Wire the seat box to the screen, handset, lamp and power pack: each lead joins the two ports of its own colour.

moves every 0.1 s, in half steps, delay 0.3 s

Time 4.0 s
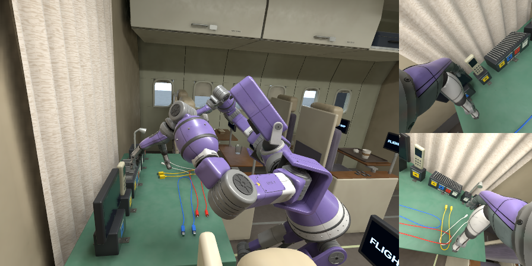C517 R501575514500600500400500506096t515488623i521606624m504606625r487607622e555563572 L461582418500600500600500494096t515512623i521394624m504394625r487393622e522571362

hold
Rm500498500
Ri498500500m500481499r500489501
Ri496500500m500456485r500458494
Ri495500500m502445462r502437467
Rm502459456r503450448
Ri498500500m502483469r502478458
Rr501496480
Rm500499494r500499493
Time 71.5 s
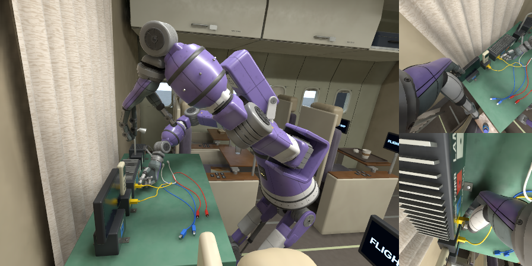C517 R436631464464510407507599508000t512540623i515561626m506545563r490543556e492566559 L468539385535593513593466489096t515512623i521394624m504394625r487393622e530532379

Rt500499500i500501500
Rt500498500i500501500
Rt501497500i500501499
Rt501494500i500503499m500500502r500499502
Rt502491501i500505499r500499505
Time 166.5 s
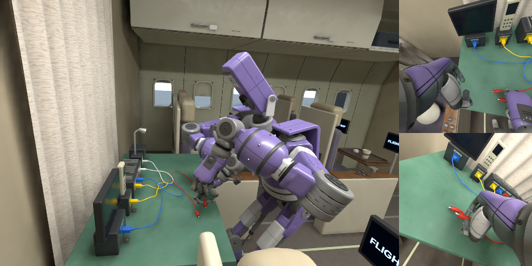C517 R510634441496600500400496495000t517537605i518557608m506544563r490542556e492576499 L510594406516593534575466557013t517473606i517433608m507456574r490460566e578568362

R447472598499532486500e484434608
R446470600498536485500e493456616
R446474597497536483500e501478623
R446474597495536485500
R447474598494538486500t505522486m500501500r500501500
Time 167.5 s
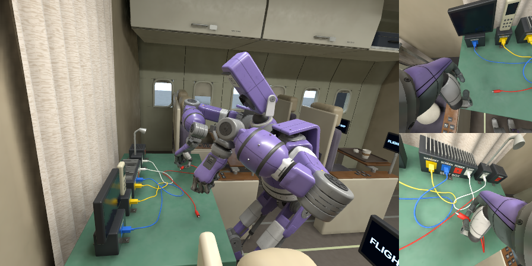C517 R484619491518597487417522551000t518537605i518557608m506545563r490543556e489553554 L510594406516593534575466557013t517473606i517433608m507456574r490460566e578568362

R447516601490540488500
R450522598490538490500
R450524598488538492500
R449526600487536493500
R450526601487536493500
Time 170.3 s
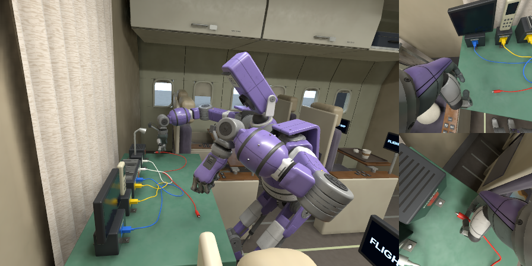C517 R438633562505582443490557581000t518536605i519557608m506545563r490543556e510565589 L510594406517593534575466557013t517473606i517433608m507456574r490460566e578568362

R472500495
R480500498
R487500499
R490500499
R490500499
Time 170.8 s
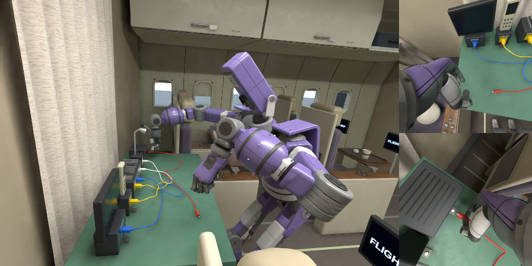C517 R430633561506582442491558581000t518536605i519557608m506545563r490543556e504565582 L510594406517593534575466557013t517473606i517433608m507456574r490460566e578568362

R489500498
R489500498
R491500498t503522488i506476479
R492500500
R493500499
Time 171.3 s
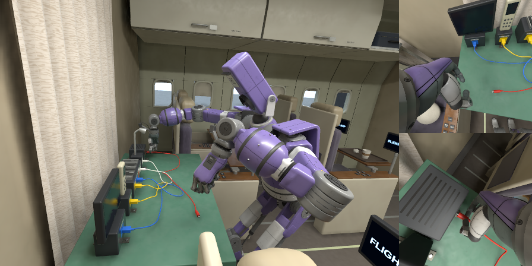C517 R427633561506582443491558581000t518536605i519557608m506545563r490543556e501566579 L510594406517593534575466557013t517473606i517433608m507456574r490460566e578568362

hold
hold
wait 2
R493498496
R488498495
R486498492
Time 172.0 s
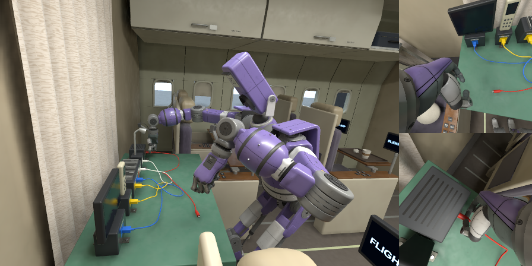C517 R426633561506582443491558581000t517537605i519557608m506545563r490543556e500566578 L510594406517593534575466557013t517473606i517433608m507456574r490460566e578568362

R484498491
R483496489500500503500
R481496488
R481496488
R480496487
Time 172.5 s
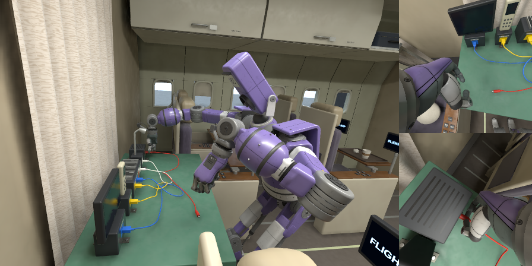C517 R425633561505582443491557581000t516537605i518557608m506545563r490543556e498566576 L510594406516593534575466557013t517473606i517433608m507456574r490460566e578568362

R477494487t505523484i506476482
R474494487
hold
hold
hold
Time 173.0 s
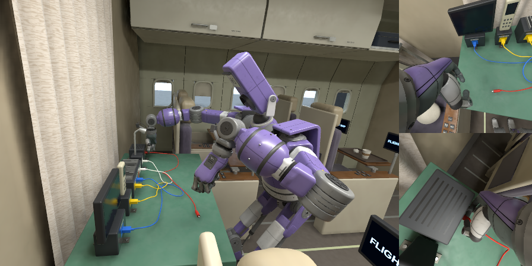C517 R423633560505582443492557582000t513537605i518557608m506545563r490543556e497567573 L511594406516593534575466557013t517473606i517433608m507456574r490460566e578568362

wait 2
R487496491
R493498493
R500498497
R503500500
R501500499
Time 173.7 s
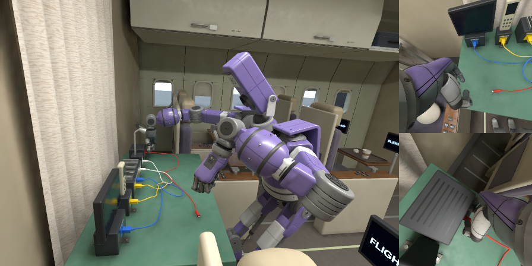C517 R423633560504582443492557582000t513537605i518558608m506545563r490543556e497567574 L510594406516593534575466557013t517473606i517433608m507456574r490460566e578568362

Rt505518489i504481487
Rt501507497i501493497
R497500497t499500500i500500501
Rt500499500i500501500
Rt501498500i500501499
Rt501498500i500501499
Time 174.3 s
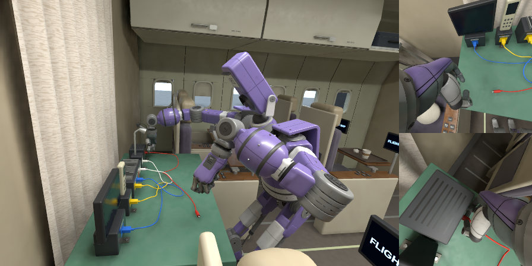C517 R423633560504582443491557581001t514536606i518558609m506545563r490543556e498566576 L510594406517593534575466557013t517473606i517433608m507456574r490460566e578568362

Rt501494500i499505499m500499502r500499501
Rt502491500i499508499m500499505r500499505
Rt502494500m500500506r500499505
Ri500503500m500500506r500499505
Rt501500501m500500505r500499505
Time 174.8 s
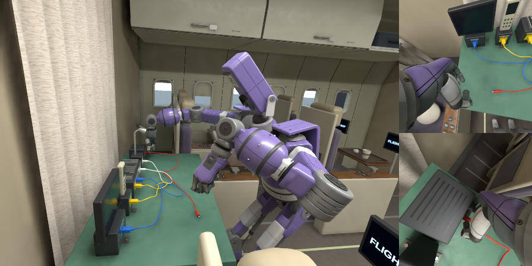C517 R423633560505582443490558581010t515529606i518564608m506544565r490542558e498566575 L510594406517593534575466557013t517473606i517433608m507456574r490460566e578568362

Ri500499500m500499505r500499504
Rr500499503
R500498503
R502490507t501503499i501497499m500500499
R505476515t501501500i500499500m500500501
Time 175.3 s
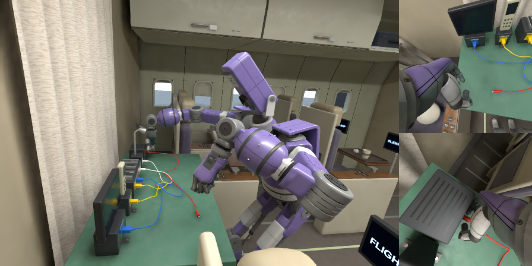C517 R423633560505582443491557581014t517527607i517567608m506544573r490541565e498566575 L510594406517593534575466557013t517473606i517433608m507456574r490460566e578568362

R514454526501494499500m500500501
R525432529503488500500m500500501
R542420498507478501500
R556418460510472501500
R562432421511468502500
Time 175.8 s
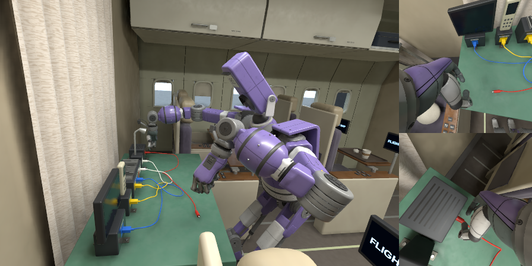C517 R426625565507582444488557581012t518528607i517566608m506543574r490540566e501563580 L510594406517593534575466557013t517473606i517433608m507456574r490460566e578568362

R561446401511466502500
R561456393511462502500e504478501
R561460393510460504500e497476492
R559460391512460505500e488476483
R561462393512458505500e481476474
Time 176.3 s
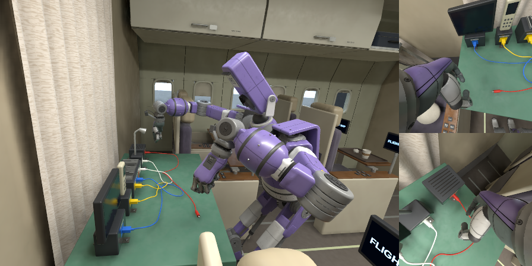C517 R440609549517587455466548581012t518528607i517566608m506543574r490540566e508558586 L510594406517593534575466557013t517473606i517433608m507456574r490460566e578568362

R559456391510458507500
R564460390509456508500
R562468391509456511500
R562480391509454511500
R562502391509456511500e465474438
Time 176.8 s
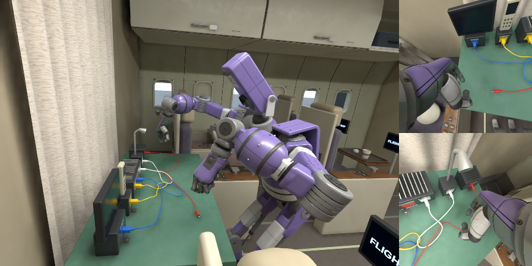C517 R458598520525593474433536565012t518528607i517566608m506543574r490540566e503550580 L510594406517593534575466557013t517473606i517433608m507456574r490460566e578568362

R564520390506454511500
R562538394505456513500
R561552399505456513500
R560558403503458514500
R558558404502458513500e470510409
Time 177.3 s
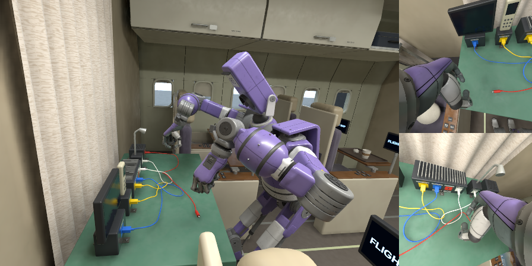C517 R474600492521597491409523534012t518528607i517566608m506543574r490540566e494545563 L510594406517593534575466557013t517473606i517433608m507456574r490460566e578568362

R558560404500460511500e475512401
R560560403499462513500
R561560401499462513500
R557558406498466511500
R556558410498470511500
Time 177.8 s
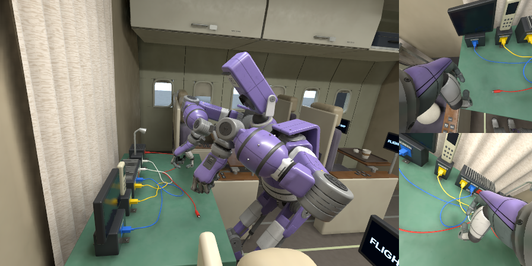C517 R488614470512599500401512502012t518528607i517566608m506543574r490540566e487547544 L510594406517593534575466557013t517473606i517433608m507456574r490460566e578568362

R551552419498474509500
R540540433497480506500
R532532448497486506500
R521522468497490503500
R513514480499494501500
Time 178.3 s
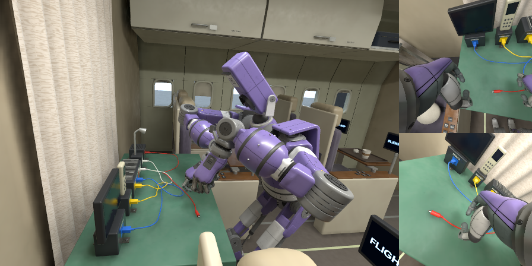C517 R501628447503600501403503475012t518528607i517566608m506543574r490540566e486556516 L510594406517593534575466557013t517473606i517433608m507456574r490460566e578568362

R505506491
hold
hold
hold
hold
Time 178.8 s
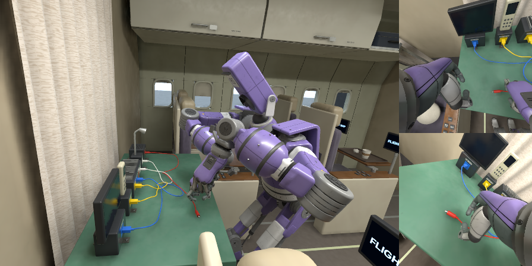C517 R505632440500600500405501469012t518528607i517566608m506543574r490540566e488560507 L510594406517593534575466557013t517473606i517433608m507456574r490460566e578568362

R497506489
R493514478500498500500
R490528469499496501500
R490538466499496501500
R493542478
R497538489t500503500i500497500
R499528499t500505500i501495500
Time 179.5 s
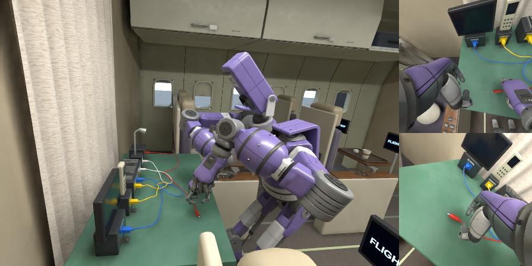C517 R504635437500600500405500468012t518528607i517566608m506543574r490540566e489562505 L510594406517593534575466557013t517473606i517433608m507456574r490460566e578568362

R500518500i501495500
Ri501495500
Ri500495500
Rt500501500i500495500
Rt500503500i500499500
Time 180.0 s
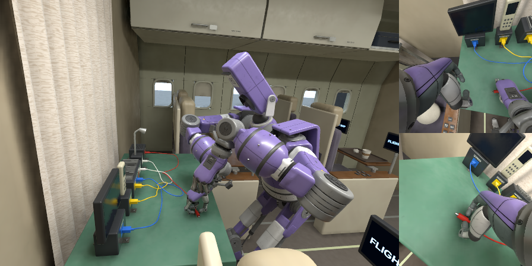C517 R503644434500600500406500467005t518532607i518561608m506543574r490540566e490567502 L510594406517593534575466557013t517473606i517433608m507456574r490460566e578568362

Rt501508495i502492495m500500498r500500499
Rt502518489i504483488m500500497r500500497
Rt503524483i505477482m500500497
Rt503522485i505478484m500500497r500500497
Rt503523485i505477483m500500497r500500497
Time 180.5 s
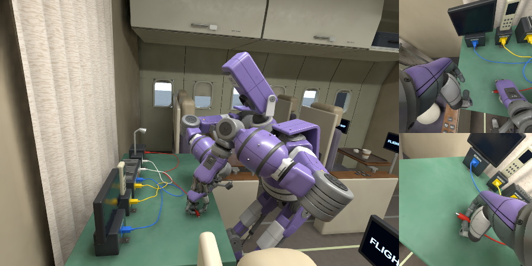C517 R503644434500600500406500467001t518535606i519557607m506544573r490540565e490567502 L510594406517593534575466557013t517473606i517433608m507456574r490460566e578568362

Rm500500497
Rm500500497r500500497
hold
R500498500m500500497r500501497
R500490500
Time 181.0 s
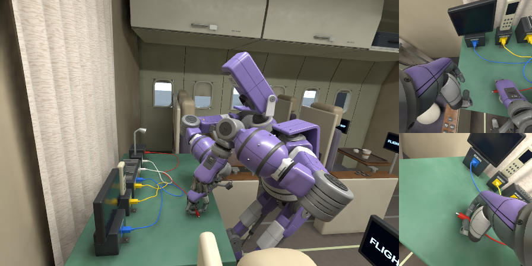C517 R503644434500600500406500467000t518537605i519557607m506544569r490540561e490567502 L510594406517593534575466557013t517473606i517433608m507456574r490460566e578568362

R497476503i506476481m500500497
R489456512500506500500m500501498r500501499
R480440525501514499500
R465436544501530496500
R451442559501544496500m500501499r499501499
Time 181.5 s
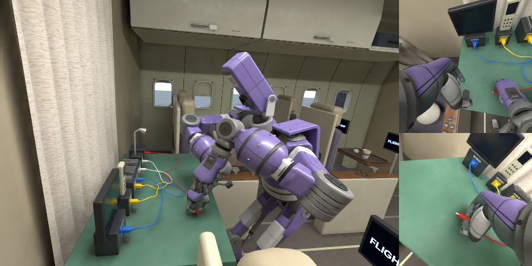C517 R503641434500600500406500467000t518537605i519557607m506544565r490541557e490566502 L510594406517593534575466557013t517473606i517433608m507456574r490460566e578568362

R443452567501554496500
R441462570503558494500
R443474570501560493500
R442482572500564494500
R446492570500562494500e496484543
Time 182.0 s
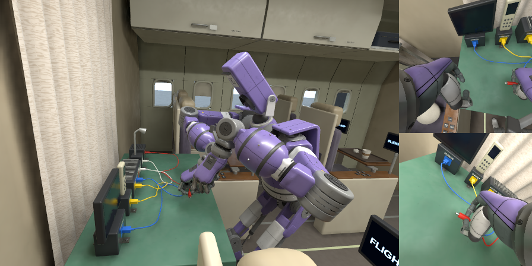C517 R493627445503600500400503496000t518537605i518557607m506545563r489543556e487558513 L510594406517593534575466557013t517473606i517433608m507456574r490460566e578568362

R446496573500562494500e499474543
R446498570498562496500e499484543
R446502570497564494500e499488545
R446506573497562494500e502484542
R445502574497560497500
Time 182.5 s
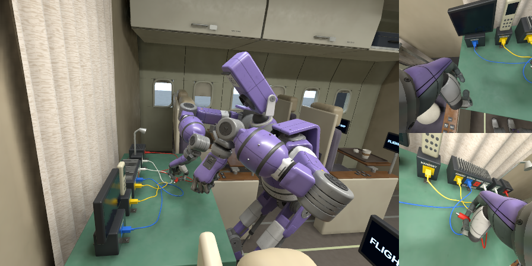C517 R479623464508600496413509549000t518537605i518557607m506545563r489543556e485554525 L510594406517593534575466557013t517473606i517433608m507456574r490460566e578568362

R445504572496558499500t504522486
R446514570497554497500
R450520563497548497500
R455528551496540499500
R470536529497530500500
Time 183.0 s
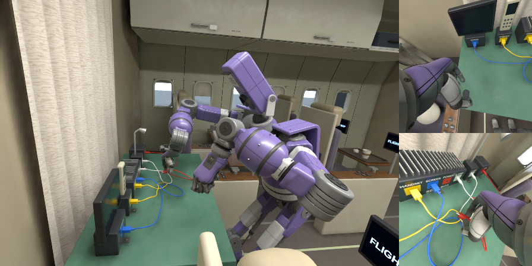C517 R465623482507599488452514587000t518537605i518557607m506545563r489543556e485553537 L510594406517593534575466557013t517473606i517433608m507456574r490460566e578568362

R482538511499522501500
R492532500500512500500
R496520499500506500500
hold
R499502501
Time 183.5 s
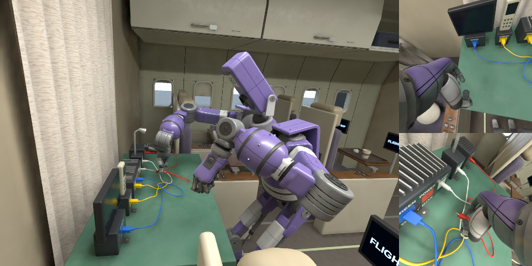C517 R455632493503599483485517597000t518537605i518557607m506545563r489543556e485560541 L510594406517593534575466557013t517473606i517433608m507456574r490460566e578568362

hold
R500500500
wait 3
R490500499499502501500
R477500495500502503500
R461500492500502506500
